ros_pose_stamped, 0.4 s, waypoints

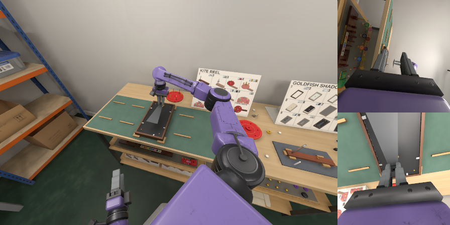R 581 -425 123, 0 0 -100, 86 51 0, 15. L 368 0 90, 90 -42 -8, 7 -3 100, 40. Base. Head -43 45. Camera 110 -55 625, 52 -48 -71, -68 -73 0
right_pose: {position: {x: 0.5811, y: -0.4247, z: 0.1228}, orientation: {x: 0.494, y: 0.869, z: 0.002, w: 0.000}}
right_gripper: {position: 0.0148}
left_pose: {position: {x: 0.3681, y: 0.0000, z: 0.0895}, orientation: {x: 0.620, y: 0.395, z: 0.362, w: 0.573}}
left_gripper: {position: 0.0400}
base: {forward: 0.0000, left: 0.0000, turn_left: 0.000}
head: {pan: -0.751, tilt: 0.786}

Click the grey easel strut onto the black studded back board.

right_pose: {position: {x: 0.5758, y: -0.4290, z: 0.0801}, orientation: {x: 0.491, y: 0.871, z: 0.002, w: -0.005}}
right_gripper: {position: 0.0000}
left_pose: {position: {x: 0.3681, y: -0.0002, z: 0.0896}, orientation: {x: 0.620, y: 0.395, z: 0.362, w: 0.573}}
base: {forward: -0.0001, left: 0.0000, turn_left: 0.001}
head: {pan: -0.750, tilt: 0.786}
